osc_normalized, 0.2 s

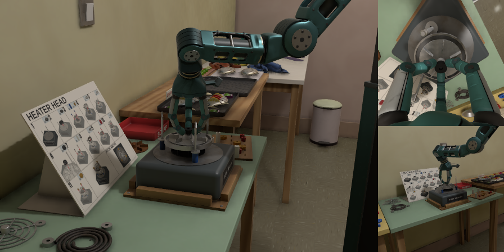R 497 -218 159, 1 0 -100, 49 87 1, 21, tips 0 -19 152, 16 9 153, -16 10 152. Base. Camera 1060 748 517, -48 -82 -30, -87 50 1

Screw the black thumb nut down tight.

[0.004, 0.005, -0.001, 0.003, 0.003, -0.628, 0.92, 0.000, 0.000, 0.000, 0.000, 0.000, 0.000, 0.000, 0.000, 0.000, 0.000, 0.000, 0.000]
